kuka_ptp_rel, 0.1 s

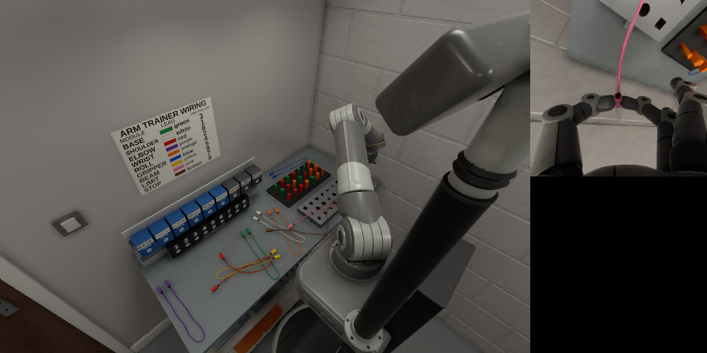R joints 41 63 -38 84 -82 -35 34, 406 -695 184, 31 -44 -84, 88 47 8, 6, tips 0 -17 157, 30 94 176, 0 12 161, -30 94 176. Torso joints 964. Base. Camera -52 457 1084, 55 -50 -67, -68 -73 -2

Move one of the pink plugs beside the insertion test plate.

PTP_REL {A1 0.58, A2 2.73, A3 0.08, A4 -2.80, A5 -0.92, A6 0.66, A7 3.31}
GRIP(0.3)
